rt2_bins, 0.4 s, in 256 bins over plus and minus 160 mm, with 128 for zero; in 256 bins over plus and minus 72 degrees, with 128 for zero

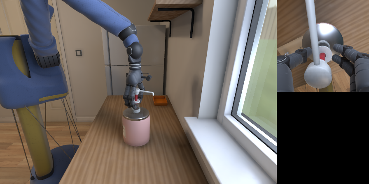R 417 -800 225, 0 1 -100, -88 -48 0, 51, tips 0 -39 176, 15 35 178, -15 35 178. Base. Camera 55 -1435 548, 48 81 -34, 86 -52 -1

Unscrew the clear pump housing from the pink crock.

0 128 128 128 127 128 52 170 128 128 128 128 128 128 128 128 128 128 128 128
